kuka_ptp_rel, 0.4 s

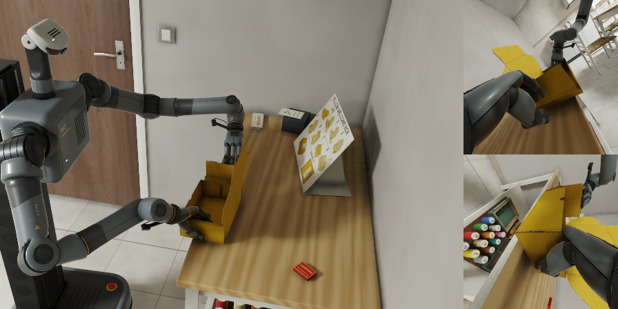R joints 19 45 -48 115 19 -39 -24, 574 -83 807, 67 -11 -73, 21 98 4, 7, tips 16 38 123, 25 61 123, 6 62 124, -14 63 121. L joints 40 46 -14 65 111 -87 -76, 619 256 880, 4 -44 -90, -10 89 -44, 33, tips 16 -22 123, 26 -71 124, 6 -72 125, -15 -72 121. Torso joints 602. Base. Camera 753 -1262 1870, -7 85 -53, 99 12 6

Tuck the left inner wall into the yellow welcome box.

R: PTP_REL {A1 0.05, A2 -0.03, A3 -0.02, A4 -0.05, A5 0.03, A6 -0.02, A7 -0.01}
R: GRIP(0.0)
L: PTP_REL {A1 -0.98, A2 -1.64, A3 1.03, A4 -1.60, A5 1.52, A6 -0.65, A7 -2.69}
L: GRIP(33.4)
